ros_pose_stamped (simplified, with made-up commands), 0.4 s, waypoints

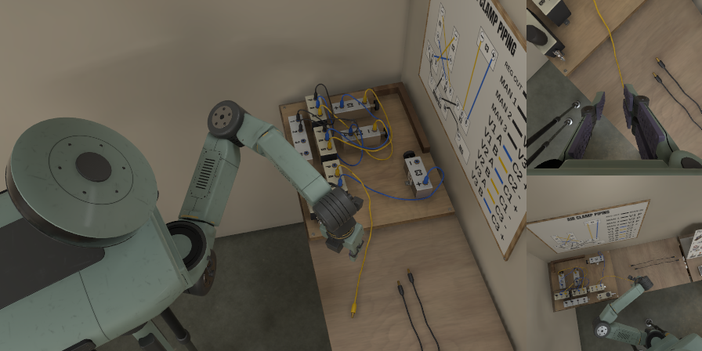R 596 -103 151, 20 9 -98, 48 -88 1, 30. Base. Camera 244 -646 1326, 19 58 -80, 88 -45 -12
pose: {position: {x: 0.5956, y: -0.1027, z: 0.1511}, orientation: {x: -0.963, y: -0.247, z: -0.108, w: 0.020}}
gripper: {position: 0.0300}
base: {forward: 0.0000, left: 0.0000, turn_left: 0.000}

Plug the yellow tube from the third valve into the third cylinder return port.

pose: {position: {x: 0.5655, y: -0.1853, z: 0.0597}, orientation: {x: -0.917, y: -0.398, z: 0.024, w: -0.008}}
base: {forward: -0.0001, left: 0.0000, turn_left: 0.000}
